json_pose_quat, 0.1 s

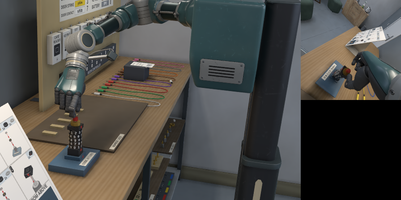R 435 16 156, 1 2 -100, -14 99 2, 19, tips 16 23 106, 17 71 107, 6 43 74, -10 40 66, -21 39 60. Base. Camera 16 1088 605, 17 -93 -32, -98 -20 6
{"arm": {"position": [0.435, 0.016, 0.156], "rotation": [0.008, -0.071, 0.997, 0.012], "gripper": 0.019, "thumb": [0.016, 0.023, 0.106], "index": [0.017, 0.071, 0.107], "middle": [0.006, 0.043, 0.074], "ring": [-0.010, 0.040, 0.066], "little": [-0.021, 0.039, 0.060]}, "base": [0.000, 0.000, 0.000]}

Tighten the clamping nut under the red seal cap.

{"arm": {"position": [0.435, 0.017, 0.151], "index": [0.016, 0.070, 0.108], "ring": [-0.010, 0.040, 0.065], "little": [-0.021, 0.040, 0.060]}}
